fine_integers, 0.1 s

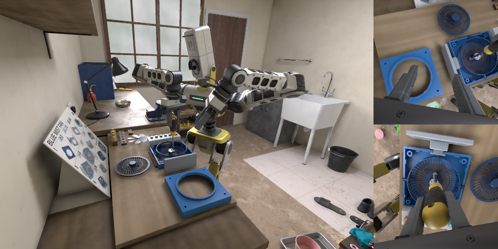R 380 35 216, 0 0 -100, 99 -16 0, 32. L 456 219 281, 27 -46 -84, -86 -50 0, 56. Base. Camera 990 535 514, -77 -53 -36, -58 82 3
38010,3464,21556,23923,20307,45,3221,45586,21939,28144,24044,-13841,7034,5563,0,0,0

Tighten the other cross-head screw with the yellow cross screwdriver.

37912,3482,21557,18082,25657,57,0,45574,21920,28184,24042,-13848,7043,5563,-1,-4,0
